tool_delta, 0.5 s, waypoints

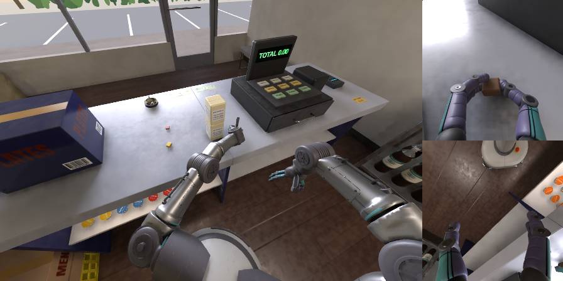R 255 463 196, 0 100 0, -92 0 38, 83, tips 0 -50 96, 8 49 97, -8 49 97. L 133 547 545, 14 56 82, 97 8 -22, 15, tips 0 13 96, 8 -10 96, -8 -15 96. Camera 563, 0 77 64, 100 0 0

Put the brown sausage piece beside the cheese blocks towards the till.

R500500500 L498500501500499500505t500502500i500497501m500498500
